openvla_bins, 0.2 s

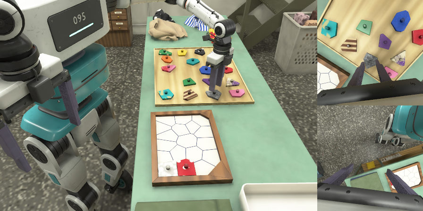R -222 72 510, 2 77 64, 46 -57 68, 128. L 248 -86 1080, 1 77 64, 69 -47 55, 42. Base. Camera 687, -2 -77 -64

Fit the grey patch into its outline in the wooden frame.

128 128 128 128 128 128 255 129 137 135 126 129 127 59 128 128 128
